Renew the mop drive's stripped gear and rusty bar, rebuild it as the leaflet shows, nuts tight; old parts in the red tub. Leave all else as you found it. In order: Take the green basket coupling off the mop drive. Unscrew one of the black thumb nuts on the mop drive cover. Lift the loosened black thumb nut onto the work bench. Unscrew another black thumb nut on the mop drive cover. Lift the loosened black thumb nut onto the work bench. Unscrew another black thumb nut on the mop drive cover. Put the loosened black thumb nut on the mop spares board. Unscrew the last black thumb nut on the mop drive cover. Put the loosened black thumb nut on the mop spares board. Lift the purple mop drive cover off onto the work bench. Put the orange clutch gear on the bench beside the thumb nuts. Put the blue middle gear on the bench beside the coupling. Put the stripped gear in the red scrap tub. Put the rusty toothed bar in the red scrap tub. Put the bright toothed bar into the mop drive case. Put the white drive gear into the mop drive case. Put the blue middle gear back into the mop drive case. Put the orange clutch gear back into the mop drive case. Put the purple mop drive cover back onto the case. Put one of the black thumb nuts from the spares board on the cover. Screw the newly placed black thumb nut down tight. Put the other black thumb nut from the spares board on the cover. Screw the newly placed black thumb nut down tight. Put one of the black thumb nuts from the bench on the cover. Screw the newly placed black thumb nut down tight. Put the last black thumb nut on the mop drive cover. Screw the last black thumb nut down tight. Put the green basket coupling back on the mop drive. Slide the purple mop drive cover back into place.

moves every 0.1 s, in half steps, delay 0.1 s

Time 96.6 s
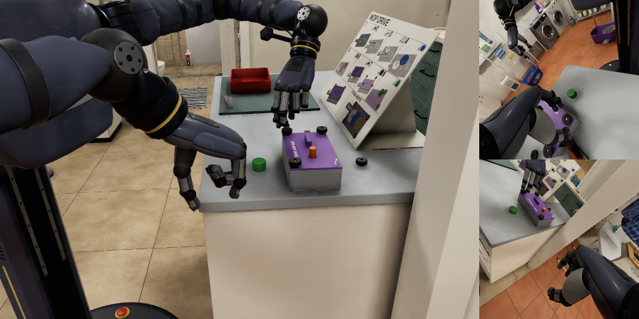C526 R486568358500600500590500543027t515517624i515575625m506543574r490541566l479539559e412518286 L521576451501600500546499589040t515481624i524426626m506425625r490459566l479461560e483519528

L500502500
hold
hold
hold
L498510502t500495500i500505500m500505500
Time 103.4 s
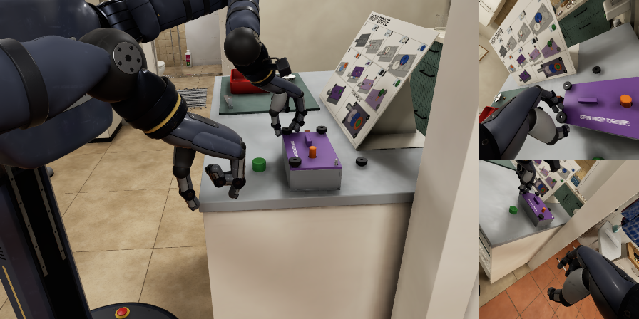C526 R486568358500600500590500543027t515517624i515575625m506543574r490541566l479539559e412518286 L521582450500600500413500451032t515476624i523429625m506429625r490459562l478460556e493508514

L498500502498606500500r500500502
L500500502500598500500r500501503
L500498502498588498500l501500501
L502500502498582500500
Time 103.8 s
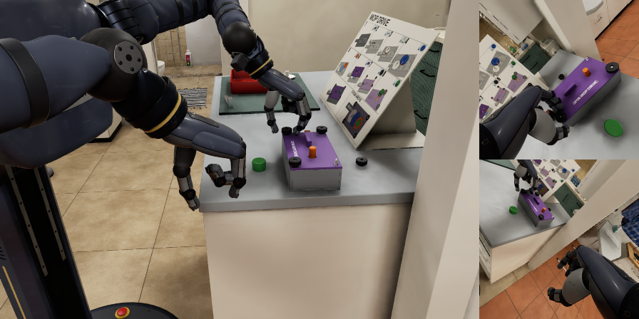C526 R486568358500600500590500543027t515517624i515575625m506543574r490541566l479539559e412518286 L520582451500600501407499536032t515477624i523429625m506430625r490459565l478460558e473519537

L502500502498576502500
L502500502498570502500l500501501
L502500502498570500500
L502500502498572500500
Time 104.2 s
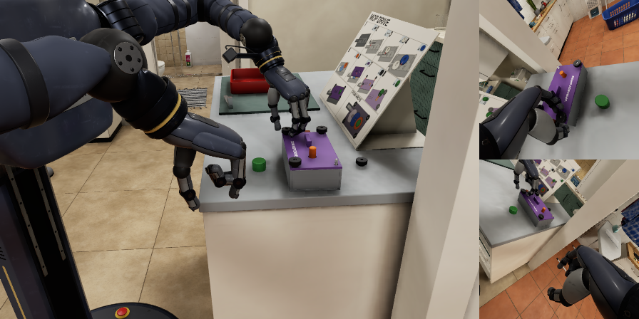C526 R486568358500600500590500543027t515517624i515575625m506543574r490541566l479539559e412518286 L520582451499600501436499577032t515477624i523429625m506430625r490459566l479460559e469521540

L502500500498572500500e519500488
L502500500500576500500e531506481
L500500500500588500500e546514470
L500500498500596500500
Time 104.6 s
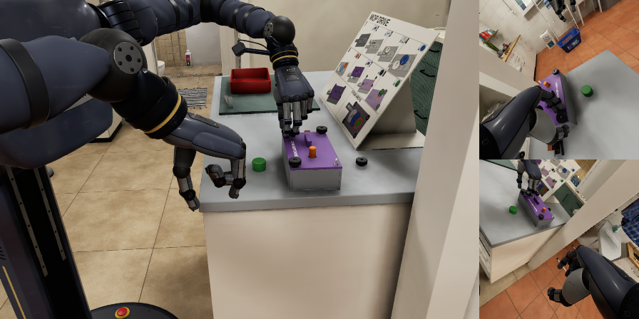C526 R486568358500600500590500543027t515517624i515575625m506543574r490541566l479539559e412517286 L521582451500600501494499600032t515477624i523429625m506430625r490460566l478461560e476523535

L500500498498602500500
L500498498498598500500e561492441
L500500498500570500500
L500500500502538500500
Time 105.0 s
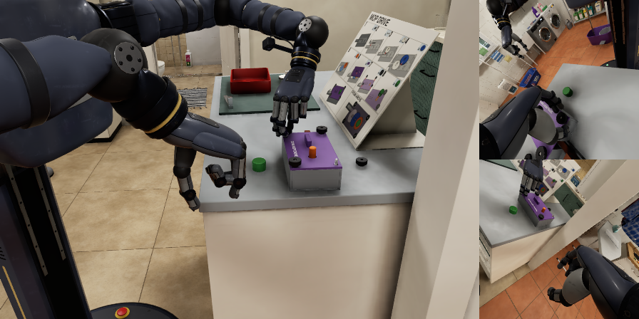C526 R486568358500600500590500543027t515517624i515575625m506543574r490541566l479539559e412517286 L521582451500600499557501582032t515477624i523429625m506430625r490460566l478461560e486523526

L498500502502516500500
hold
hold
hold
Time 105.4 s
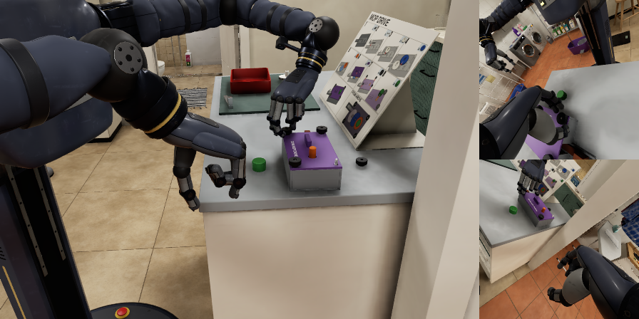C526 R486568358500600500590500543027t515517624i515575625m506543574r490541566l479539559e412517286 L521582451500600500570500571032t515477624i523429625m506430625r490460566l478461560e489522523

L500500500500498500500t500496500i500503500m500504500
L500498500
L500498500500498500500t500496500m500505500
Lt500496500i500503500m500505500
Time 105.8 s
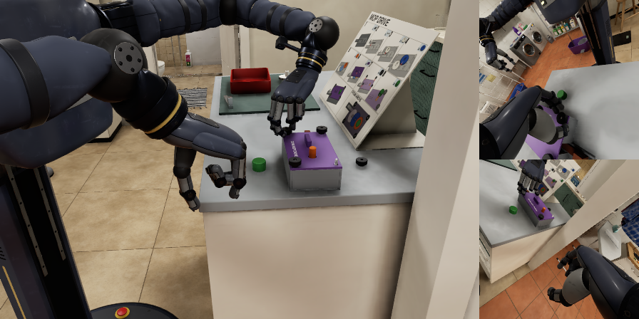C526 R486568358500600500590500543027t515517624i515575625m506543574r490541566l479539559e412517286 L521582451500600500570500572027t515474624i523431625m506433625r490460566l478461560e489522523

L500500500500498500500m500505500
Lt500496500i500503500m500505500
L500500500500498500500t500501500i500503500m500505500
L500500500500490500500i500503501m500499500
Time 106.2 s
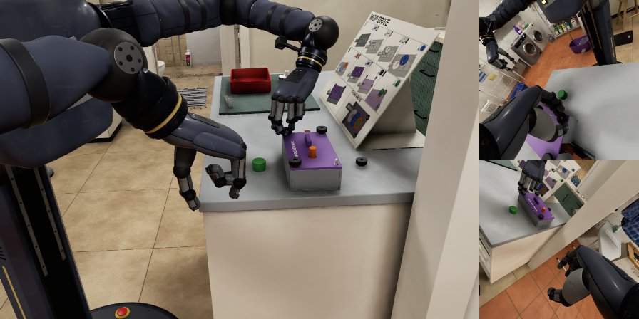C526 R486568358500600500590500543027t515517624i515575625m506543574r490541566l479539559e412518286 L521582451500600500569500573021t515471624i523434625m506438625r490460566l478461560e489522523

L500500502500452500500i500503501
L500502502500414500500i500504500
L498500502500398500500i500506500
L496498502500398498500t500495499i500503499m500503499
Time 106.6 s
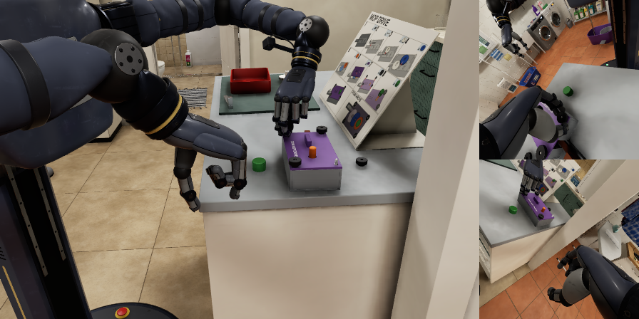C526 R486568358500600500590500543027t515517624i515575625m506543574r490541566l479539559e412518286 L521582451500600501540500592021t515473624i523437626m507437625r490460566l478461560e483523530

L498498500500408498500t501488497i499506498m499507498r500500497l501499498
L500498498500418500500t501481494i499507496m499511496
L500500500500422500500t502481494i499508497l501499497
L500500500498424498500m500511495r500500497l501500498
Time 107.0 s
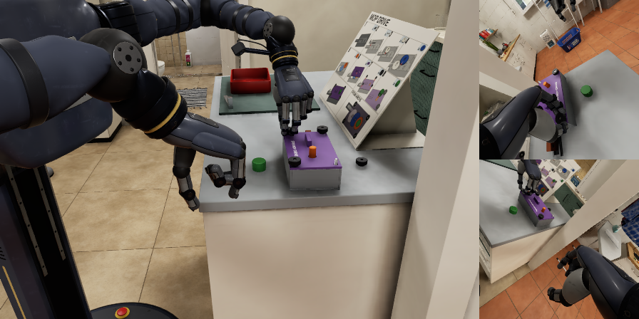C526 R486568358500600500590500543027t515517624i515575625m506543574r490541566l479539559e412518286 L521582451499600501464499593015t515469624i524442624m506437626r490460564l479460558e470525539

L498498500500424498500m500512495l501500498e490496505
L498498500500424500500r500500497l500500498
L500498498500422500500r500500497l500500498
L500498498500416500500
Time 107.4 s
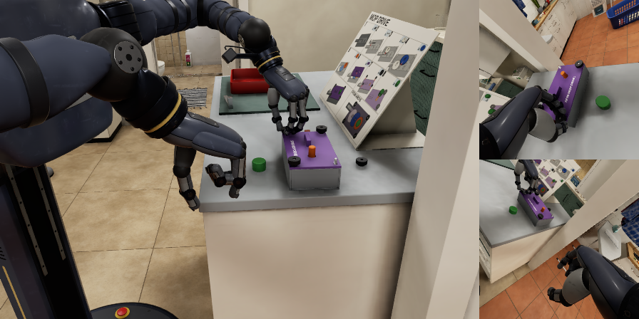C526 R486568358500600500590500543027t515517624i515575625m506543574r490541566l479539559e412517286 L520582451500600500419499558015t515469624i524442624m507437626r490460561l479460555e471524539

L500498498500410500500i498506498r500499497l500499498
L500500498500400500500e579482433
L502500498502392500500
L500498498502390500500r500499498l500499498
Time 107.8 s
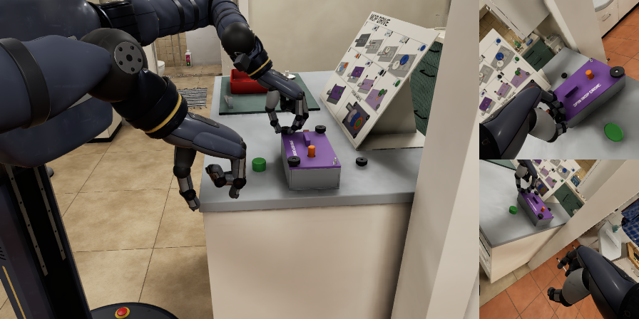C526 R486568358500600500590500543027t515517624i515575625m506543574r490541566l479539559e412518286 L521582451500600499400500491015t515469624i523442625m507437626r490459558l478459553e486521526

L500498498502390502500e576490399
L500500498502390502500e562470404
L498500498502390502500r500499499e548450404
L498500498502388502500e533434413
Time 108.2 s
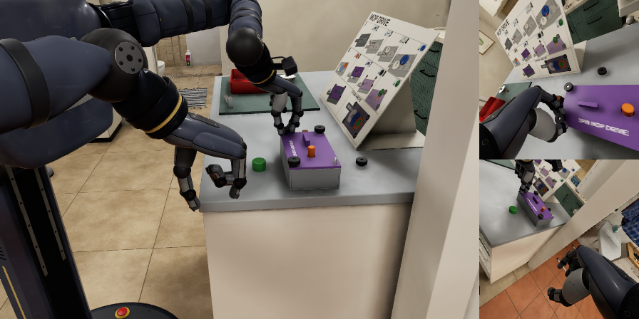C526 R486568358500600500590500543027t515517624i515575625m506543574r490541566l479539559e412517286 L521582450501600499440499420015t515469624i523442625m507437626r490458556l478458551e499515506

L500498498502410502500e517440436
L500498498502454502500
hold
L498498502500498502500t501485495i500504498m499512495
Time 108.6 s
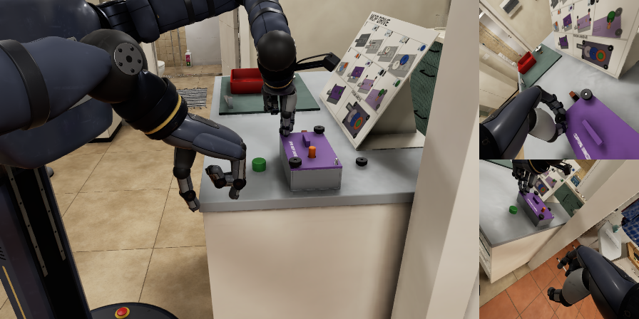C526 R486568358500600500590500543027t515517624i515575625m506543574r490541566l479539559e412518286 L521582450501600500487501401015t515469624i523442625m507437626r490457556l478458551e502508497

Lt501488497i500502499m499510496
Lt500493499i500501500m500505498
Lt500499500i499500500m500501500
L500500500500502500500t500501500i499499500m501499500
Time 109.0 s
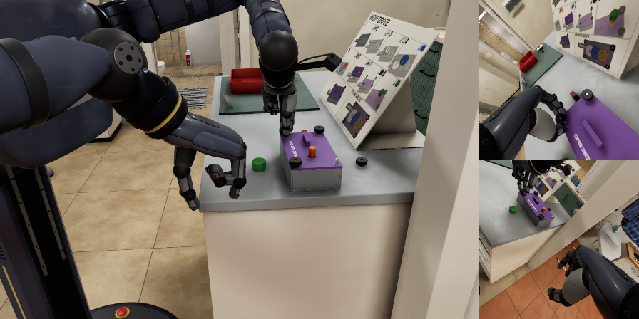C526 R486568358500600500590500543027t515517624i515575625m506543574r490541566l479539559e412518286 L521582450500600500488500401017t515470624i524441625m506436626r490457556l478458551e502508497

L500500500500504500500t500502500i500498500m500497500
L500500500500526500500t500503500i500497500m500496500
L498500500500566500500t500506499i500491500m500494499r500501502l500501501e486488529
L496500500498596500500t500505500i500491501r500501504l500502504
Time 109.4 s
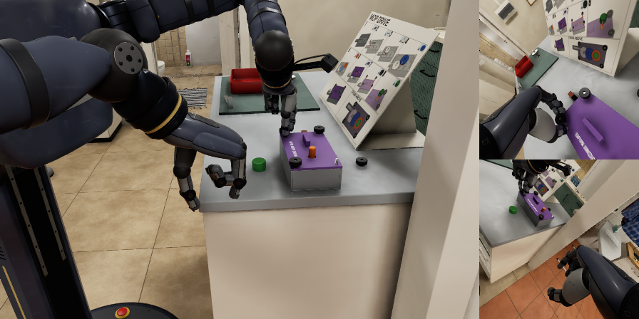C526 R486568358500600500590500543027t515517624i515575625m506543574r490541566l479539559e412517286 L521582450500600500463500407024t515474624i523437625m506432626r490458556l478458551e500507500

L496498502498604500500t500503500l501503504e465496565
L496500502500606500500r500501506l501501505
L498500500500606500500i500499500m500501500e444530597
L498500500500606500500m500501500r500501505l500500503
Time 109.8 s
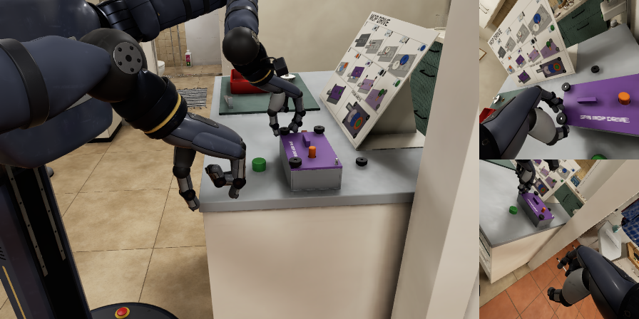C526 R486568358500600500590500543027t515517624i515575625m506543574r490541566l479539559e412518286 L520582450499600500407499462032t515477624i523431626m507429625r490459563l479461557e491509518

L498500502500606500500r500500502
L498498502498602500500r500500502l500500502
L500498500498592498500
L500500500498584498500
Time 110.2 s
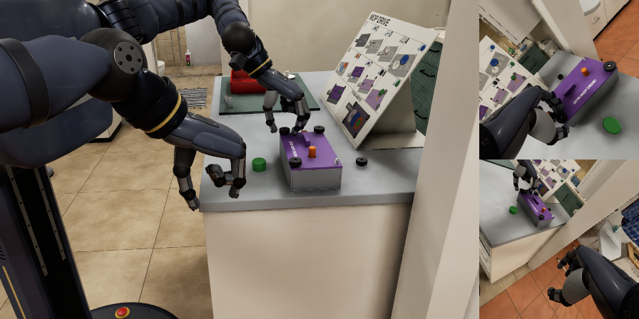C526 R486568358500600500590500543027t515517624i515575625m506543574r490541566l479539559e412518286 L520582450500600501407499537032t515477624i523430626m507430625r490460566l478461559e475518536

L500500502498578500500
L502500502498572502500
L502500500498570502500
L502500500498572500500
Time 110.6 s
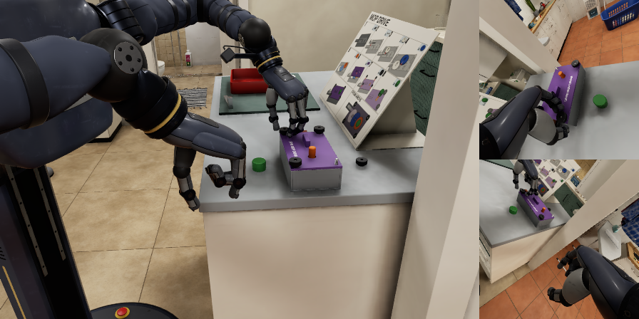C526 R486568358500600500590500543027t515517624i515575625m506543574r490541566l479539559e412518286 L520582451500600501442499581032t515477624i523430626m507430625r490460566l478461559e469522540

L502500502498572500500
L502498500498574500500e527504484
L500498498500582500500
L498502500500592500500e551508464
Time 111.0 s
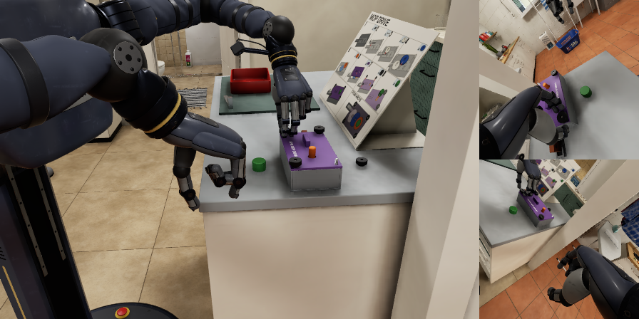C526 R486568358500600500590500543027t515517624i515575625m506543574r490541566l479539559e412517286 L520582451500600500488499599032t515477624i523430626m507430625r490460566l478461559e472522538

L500500498500600500500
L500500498500604500500
L500498498498582500500e554490445
L500500498500550500500
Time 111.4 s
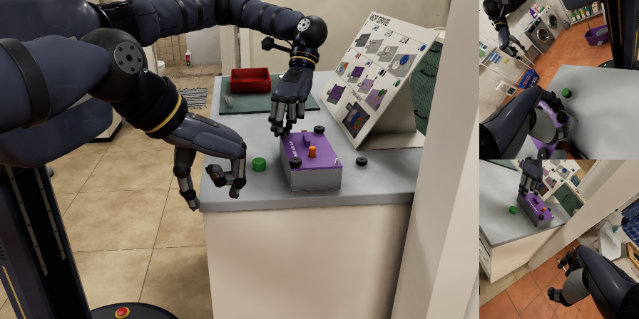C526 R486568358500600500590500543027t515517624i515575625m506543574r490541566l479539559e412518286 L520582450500600499562501578032t515477624i523430626m507430625r490460566l478461559e487522525

L500498502502524500500
hold
hold
hold
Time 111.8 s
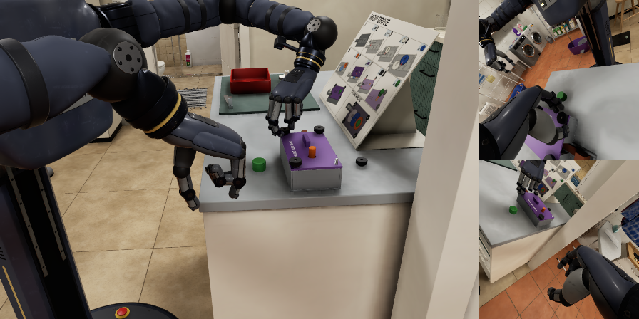C526 R486568358500600500590500543027t515517624i515575625m506543574r490541566l479539559e412518286 L520582451500600500570500571032t515477624i523430626m507430625r490460566l478461559e489521523

Lt500499500i500502500m500501500
L500500498500498500500t500495500i500506500m500504500
Lm500504500
L498500500500498500500t500496500i500506500m500505500
Lt500496500i500506499m500505500
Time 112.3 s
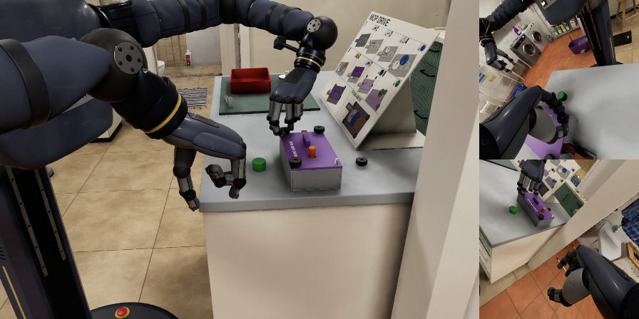C526 R486568358500600500590500543027t515517624i515575625m506543574r490541566l479539559e412518286 L520582450500600500569500572023t515473624i523436626m507433625r490460566l478461559e489521523

Lt500499500i500506499m500505500
L500500500500498500500t500501500i500501500m500505500
L500500500500490500500m500505500
L500500502500452500500m500505500
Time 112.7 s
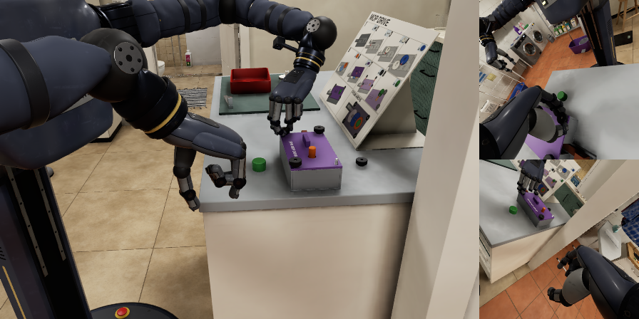C526 R486568358500600500590500543027t515517624i515575625m506543574r490541566l479539559e412518286 L520582450500600500568500573019t515473624i524438626m507439625r490460566l478461559e488522524

L500500502500412500500t501492499i500504499m499502499
L498500504500398498500t501487497i499507498m499504497r500500497l501500498
L498500504500398498500t502481495i499509497m499507496e436504552
L498498500498408500500t503481494i498510497m500511495l501499497
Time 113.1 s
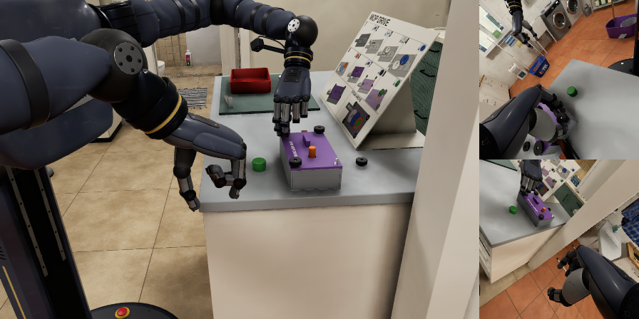C526 R486568358500600500590500543027t515517624i515575625m506543574r490541566l479539559e412518286 L520582450500600501521499598017t514471624i524440625m506439626r490460565l478461559e479523533

L500500498498418500500r500500497
L498500500500422500500t504481494i498510497m499512495l500500498
L498498500500424500500r500500497l500500498
L498500498500424500500r500500497l500500498
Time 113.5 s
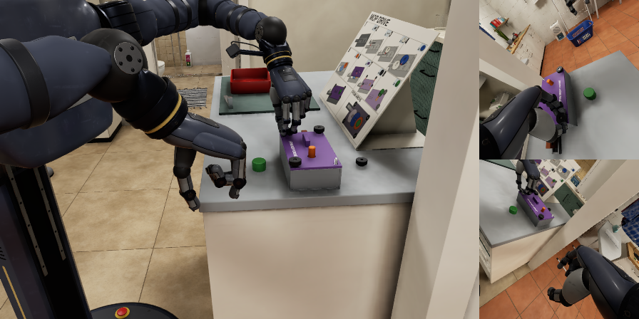C526 R486568358500600500590500543027t515517624i515575625m506543574r490541566l479539559e412517286 L519582451499600501451499587015t514470624i523441625m506439625r490460561l479460555e468524540

L498500498500424498500
L498500498500420500500m500510496r500499497l500499498
L500498498500416500500
L500500498502410500500e564484452
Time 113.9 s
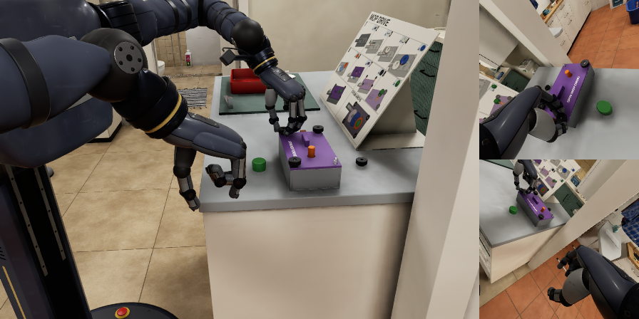C526 R486568358500600500590500543027t515517624i515575625m506543574r490541566l479539559e412517286 L519582450499600500410499545015t514470624i523441625m506439625r490459558l479459553e473524537

L500500498502400500500r499499499l500499498
L500500498502394500500e591480410
L500500496502390500500
L500498496502390500500r500499499e578490397
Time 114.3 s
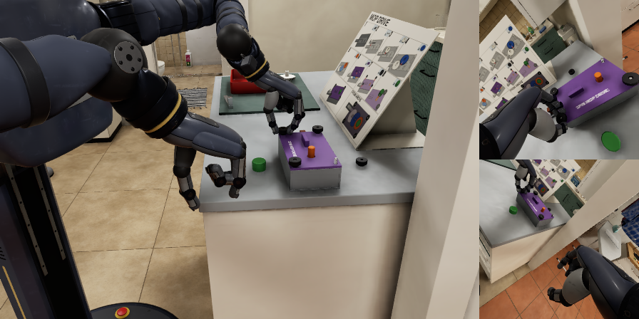C526 R486568358500600500590500543027t515517624i515575625m506543574r490541566l479539559e412517286 L519582450500600499405500470015t514470624i523441625m506439625r490458557l478458551e491520520

L500500496502390502500e562476402
L500500498502390504500e546450404
L500500500502390504500e531432409
L500498498502410502500e516438432
